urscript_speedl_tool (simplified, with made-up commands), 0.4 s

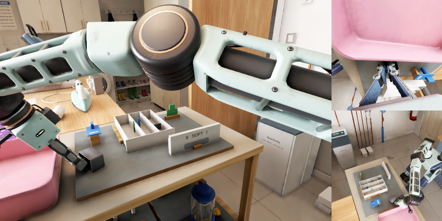R -252 302 432, 32 88 36, -75 0 66, 5. Base. Camera 348, -1 35 94, 100 4 0

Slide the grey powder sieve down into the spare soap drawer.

speedl(in_tool([-0.107, -0.021, -0.096, -0.02, 0.24, 0.08]), a=5)
rq_move(255)
set_base([0.000, 0.000, 0.000])
